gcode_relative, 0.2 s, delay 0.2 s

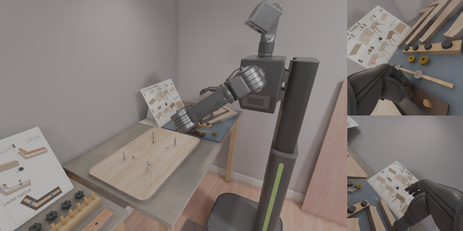R 419 -282 188, 49 15 -86, 82 25 52, 81, tips 13 -10 103, 18 89 104, 3 90 105, -11 90 102, -24 88 86. L 404 -42 34, 0 0 -100, -88 48 0, 2, tips 13 -32 105, 20 -48 105, 5 -47 106, -9 -34 52, -18 -33 47. Base. Camera -43 958 605, 47 -79 -39, -86 -51 -1

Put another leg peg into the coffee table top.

T2 G91 G1 X0.0 Y0.7 Z13.9 A0.0 B0.0 C0.0 S0.0
